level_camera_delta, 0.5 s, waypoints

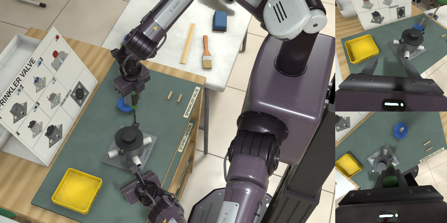R -96 1181 896, 1 100 0, 74 0 67, 29. L -106 1305 665, -44 64 63, 82 0 58, 76. Base. Camera 1434, 1 81 58, 100 -1 0

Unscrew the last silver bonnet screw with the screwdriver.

R500503500500380501471 L500500500 B500500500
